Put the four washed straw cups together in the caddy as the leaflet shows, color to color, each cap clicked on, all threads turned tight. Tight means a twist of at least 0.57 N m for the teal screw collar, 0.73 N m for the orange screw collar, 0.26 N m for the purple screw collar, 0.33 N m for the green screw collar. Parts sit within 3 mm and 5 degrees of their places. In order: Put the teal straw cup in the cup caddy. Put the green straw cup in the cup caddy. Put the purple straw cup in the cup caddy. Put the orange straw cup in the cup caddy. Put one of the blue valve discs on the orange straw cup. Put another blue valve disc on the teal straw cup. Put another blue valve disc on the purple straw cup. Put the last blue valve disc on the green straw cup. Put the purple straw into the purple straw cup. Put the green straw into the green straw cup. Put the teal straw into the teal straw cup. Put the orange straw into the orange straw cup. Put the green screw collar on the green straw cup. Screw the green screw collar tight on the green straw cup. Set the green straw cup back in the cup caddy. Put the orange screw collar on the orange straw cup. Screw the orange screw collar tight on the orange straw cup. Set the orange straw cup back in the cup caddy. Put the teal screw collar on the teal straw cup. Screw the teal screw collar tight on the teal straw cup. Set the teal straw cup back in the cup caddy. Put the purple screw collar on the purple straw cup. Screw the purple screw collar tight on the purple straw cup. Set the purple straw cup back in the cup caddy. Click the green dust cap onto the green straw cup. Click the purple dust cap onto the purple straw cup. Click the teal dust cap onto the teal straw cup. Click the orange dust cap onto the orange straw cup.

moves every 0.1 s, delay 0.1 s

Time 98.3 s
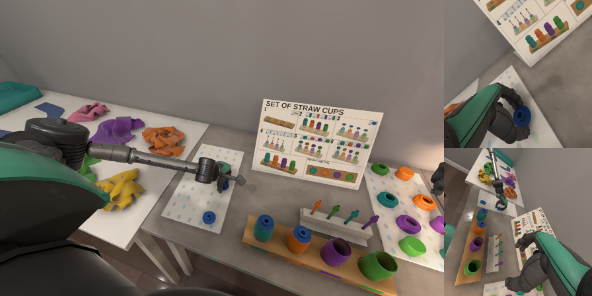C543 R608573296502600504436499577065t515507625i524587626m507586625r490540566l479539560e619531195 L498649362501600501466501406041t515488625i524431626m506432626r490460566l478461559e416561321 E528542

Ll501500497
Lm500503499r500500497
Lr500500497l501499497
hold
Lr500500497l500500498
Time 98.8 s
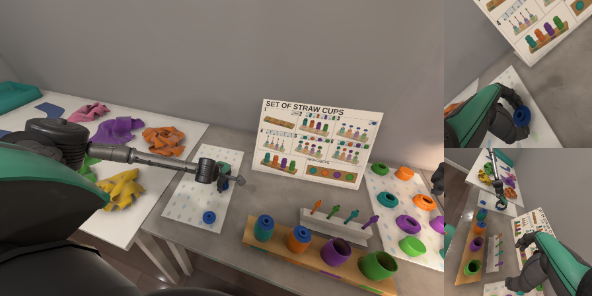C543 R608573296502600504436499577065t515507625i524587626m507586625r490540566l479539560e619531195 L498649362501600501466501406040t515487624i524432626m506432625r490460561l479460555e416561321 E528542

Lr500499497l500500498
L500500500
L500494500
L500485500t501491499r499499499l500499499
L503472499
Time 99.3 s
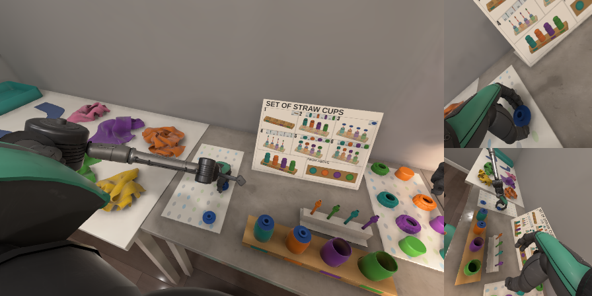C543 R608573296502600503436499577065t515507625i524587626m507586625r490540566l479539560e619531195 L498648361501600501466501406040t515487624i524432626m506432625r490459558l479460553e415560321 E528542

L507463494500502500500t501493500m500502499e495484503
L516459487500503501500m500503499
L524459480500505501500r500500501l501500501
L531464474500506500500t501491499
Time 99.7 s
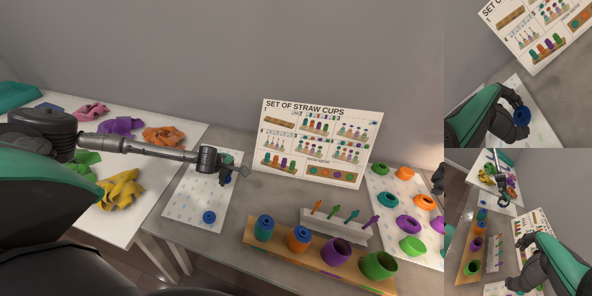C543 R608573296502600503436499577065t515507625i524587626m507586625r490540566l479539560e620531195 L503632357501600501463502407040t515487625i524432626m506432625r490458558l478459553e414554322 E528542

L534470471500507500500
L537475469500507500500t501490499r500499499l500500499
L539479467499507500500e530501513
L540483466499508500500e534501513
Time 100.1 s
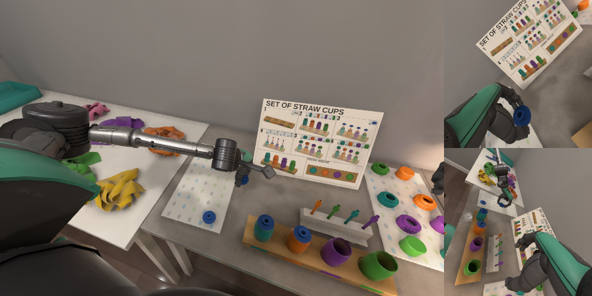C543 R608573296502600503436499577065t515507625i524587626m507586625r490540566l479539560e619531195 L518619344501600501453502412040t515487624i524432626m506432625r490458558l478459553e424555327 E528542

L540485466500508500500e537504511
L541488466500508500500e540507508
L541490466500508500500e543506506
L541493465500508500500e544505503
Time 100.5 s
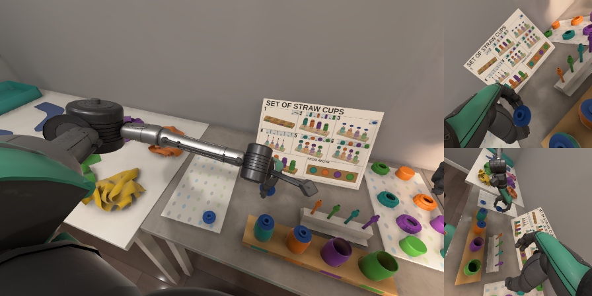C543 R608573296502600503436499577065t515507625i524587626m507586625r490540566l479539560e619531195 L536613330501600501443501418040t515487624i524432626m506432625r490458558l478459552e441557331 E528542

L541496464499508500500e545506500
L542497464499509499500e546505497
L542500465500509499500e545505494
L541502465500508500500
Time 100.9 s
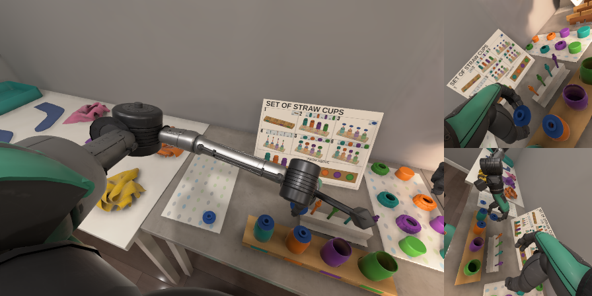C543 R608573296502600503436499577065t515507625i524587626m507586625r490540566l479539560e619531195 L555612314501600500433501426040t515487624i524432626m506432625r490458558l478459552e462559330 E528542

L540505466500508500500
L536510469500507499500
L529513474500506499500
L519515483500504499500e519505490
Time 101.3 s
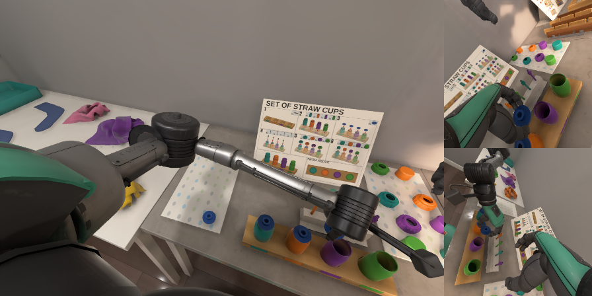C543 R608573296502600503436499577065t515507625i524587626m507586625r490540566l479539560e619531195 L571615300500600500425501434040t515487624i524432626m506432625r490458558l478459552e478563323 E528542

L510513492500502499500
L503508498
hold
hold
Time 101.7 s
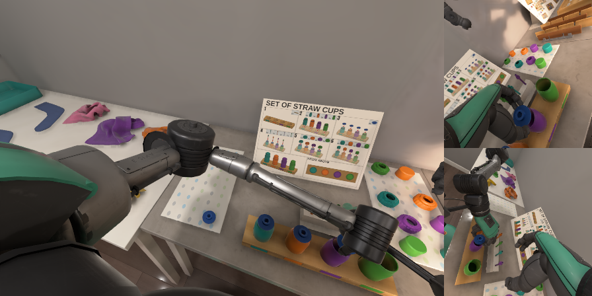C543 R608573296502600503436499577065t515507625i524587626m507586625r490540566l479539560e619531195 L575619296501600501423501436040t515487624i524432626m506432625r490458558l478459552e481564322 E528542

hold
hold
hold
hold
L500505501
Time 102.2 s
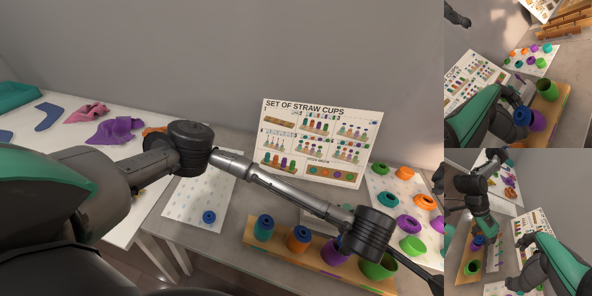C543 R608573296502600503436499577065t515507625i524587626m507586625r490540566l479539560e619531195 L575619296501600500423501436040t515487624i524432626m506432625r490458558l478459552e480564322 E528542

L500509502
L500509502
L500508501
L500506500
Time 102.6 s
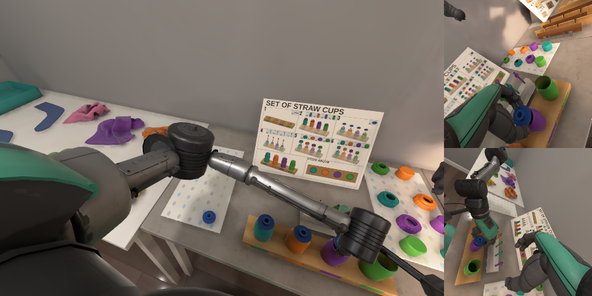C543 R608573296502600503436499577065t515507625i524587626m507586625r490540566l479539560e619531195 L575623297501600501423501436040t515487624i524432626m506432625r490458558l478459552e480565321 E528542

L500504500
L500504500
L500504500
L500503500
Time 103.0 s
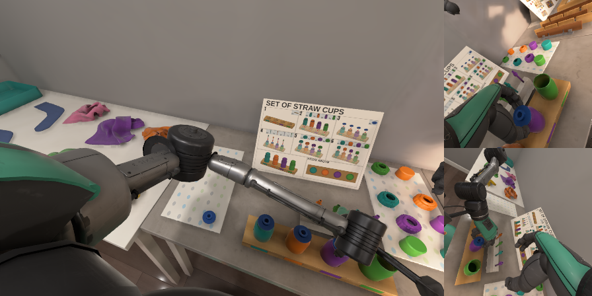C543 R608573296502600503436499577065t515507625i524587626m507586625r490540566l479539560e619531195 L575625297501600500423501436040t515487624i524432626m506432625r490458558l478459552e480566321 E528542

hold
hold
Lt501493500i500504499m500502500
Lt500498500i500501500m500501500
Lt500501500i500499500m500499500
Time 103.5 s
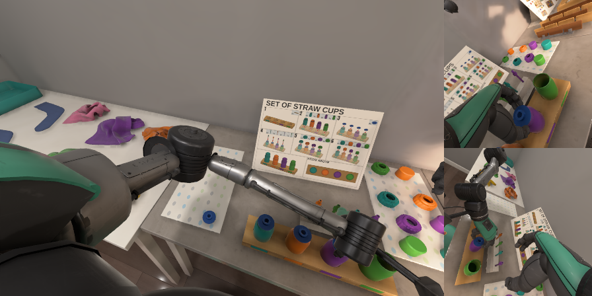C543 R608573296502600504436499577065t515507625i524587626m507586625r490540566l479539560e619531195 L576626297501600500423501436040t515487624i524432626m506432625r490458558l478459552e480566321 E528542

Lt500501500
Lt500502500i500498500m500498500
Lt500502500i500497500m500497500
Lt500505500i500493500m500492500r500501501l500500501
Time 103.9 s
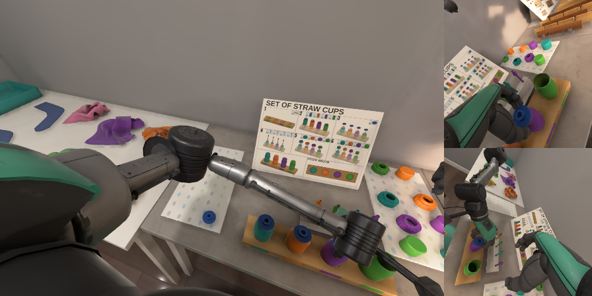C543 R608573296502600503436499577065t515507625i524587626m507586625r490540566l479539560e619531195 L576626297501600500423501436043t515489625i524430626m506430625r490458558l478459552e480566320 E528542

Lt500509500i500485500m500485500r500500502l500500503
Lt500509500i500484500m500485500r500503504l500501503
Lt500504500i500489499r500503504l500500503
Lt500499500r500502504l500500502
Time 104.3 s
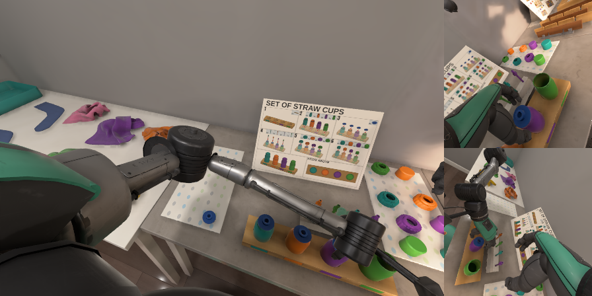C543 R608573296502600503436499577065t515507625i524587626m507586625r490540566l479539560e619531195 L576626297501600500423501436068t515498625i524414626m506415625r490460561l478460555e480566320 E528542

Lt500497500
Lt500497500r500500502l500500502
Lr500500502
hold
Lr500499501l501501502
Lr500499501
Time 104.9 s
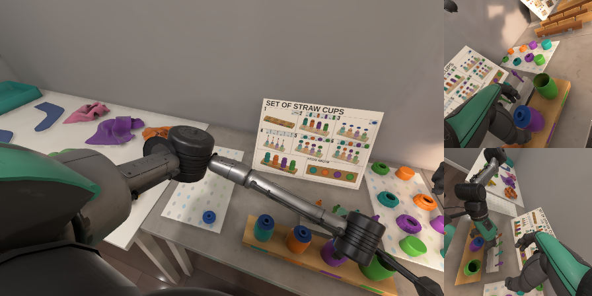C543 R608573296502600503436499577065t515507625i524587626m507586625r490540566l479539560e619531195 L576626297501600500423501436067t515495625i524412625m506412625r490460566l478460559e480566320 E528542

L500498500l501501501
L500492500
L498485501
L493476505
R499500500t500502500i499498500m499499500 L486470510e487484513
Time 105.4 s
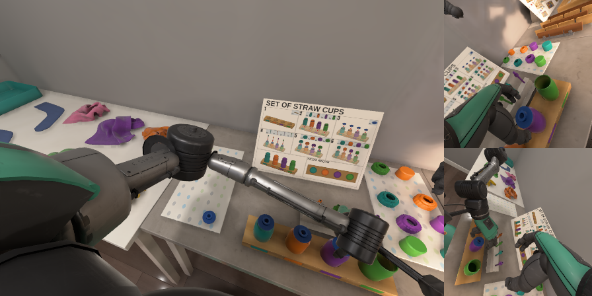C543 R608573296502600503436499577065t515507625i524587626m507586625r490540566l479539560e619531195 L575622297501600501423501436067t515495625i524412625m506412625r490460566l479461560e480565321 E528542

R493502502t500505500m499497500r500500499 L476467518e476481517
R485505504t500501500i500499500m500499500r499500500 L468468525e465482518
R474509507t500505500i500498500m500497500r500500499l500500499 L464470528e459483517
R465512509t500499500i500500499m500501500r500500501l500501500 L462472529e457483514
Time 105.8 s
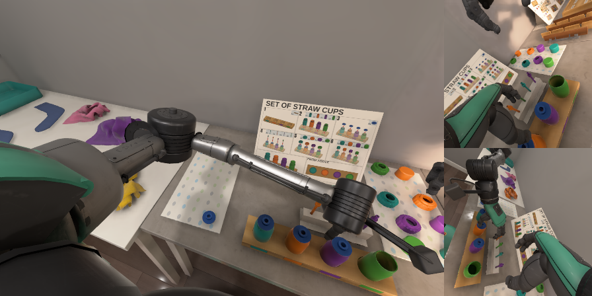C543 R605574297502600503436498577060t515510625i523585626m506584625r490540566l479539560e619531196 L566609305502600501423502436067t515495625i524412625m506412625r490460566l479461560e469558328 E528542

R457516510r501500500l500501500 L462472529e455482511
R453517512i500501500m500501500r500500501l500500501 L463472529
R451519512500500501500 L463473530
R450520512l500499500 L462474530
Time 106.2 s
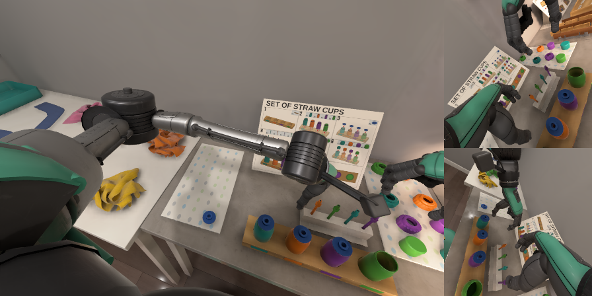C543 R587581302502600503436499577061t515509625i524585625m506585625r490540566l479540560e620531201 L550597317502600500423502436067t515495625i524412625m506412625r490460566l479461560e450551333 E528542

R450519512e500497530 L462474530
R450519512r500500499e499497534 L462474530
R451520512e496496538 L462474530
R451521512500500501500 L463475529
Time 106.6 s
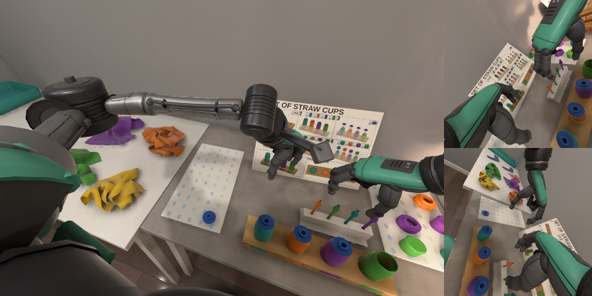C543 R563591308501600503436499577061t515509625i524585625m506585625r490540566l479539560e620530220 L531584332502600500423502436067t515495625i524412625m506412625r490460566l479461560e424543330 E528542

R452520512 L466478526500500501500
R452520512 L471481523
R452522512500500501500 L479486517
R452523513 L486490511
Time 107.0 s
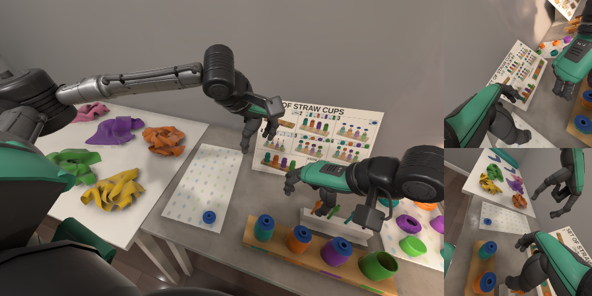C543 R542600313501600502436499576061t515509625i524585625m506585625r490540566l479539560e615532239 L517574343501600500423501436067t515495625i524412625m506412625r490460566l479461560e412539324 E528542

R453522513e477512543 L493495506
R453523512
R453524512
R454525512
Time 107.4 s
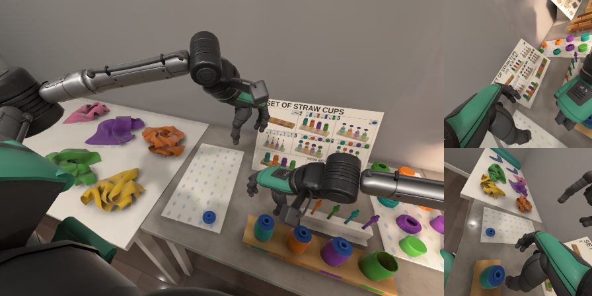C543 R520610318500600501435499576061t515509625i524585625m506585625r490540566l479539560e603539257 L514573345501600500423501436067t515495625i524412625m506412625r490460566l479461560e411539323 E528542

R455526512500501501500
R455527512e463524527
R457529512e461524524
R459531512e461526519
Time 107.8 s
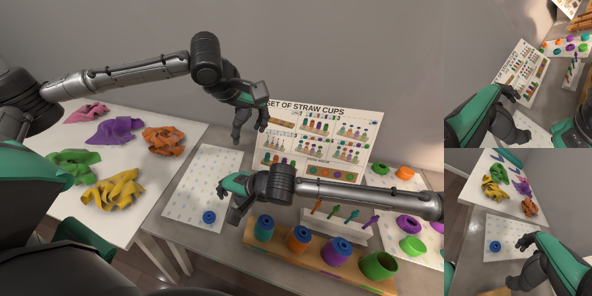C543 R500622323499600501436499577061t515509625i524585625m506585625r490540566l479539560e587550270 L514573345501600500423501436067t515495625i524412625m506412625r490460566l479461560e411539323 E528542

R466532509e466526512
R474529508
R485525505
R494519503
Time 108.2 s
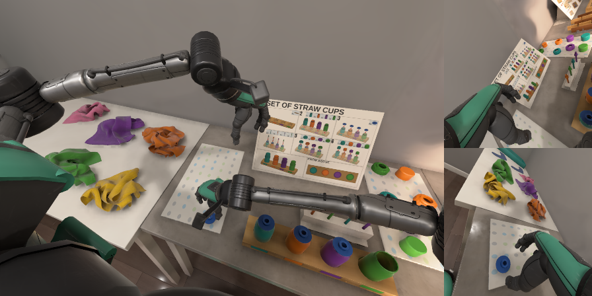C543 R486635327499600501436499577061t515509625i524585625m506585625r490540566l479539560e574559274 L514573345501600500423501436067t515495625i524412625m506412625r490460566l479461560e411539323 E528542

R499510502
hold
R501500500500500500500
R501500500
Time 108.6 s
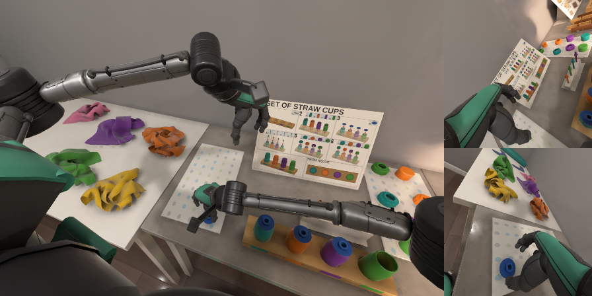C543 R485639327499600501436499577061t515509625i524585625m506585625r490540566l479539560e573561274 L514573345501600500423501436067t515495625i524412625m506412625r490460566l479461560e411539323 E528542

hold
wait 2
R503505501t500501500m500499500
R505511501t501506500i500497500m500497500r500500499l500501499
R505518501t500501500i500498500m500498500r500500501l500501500
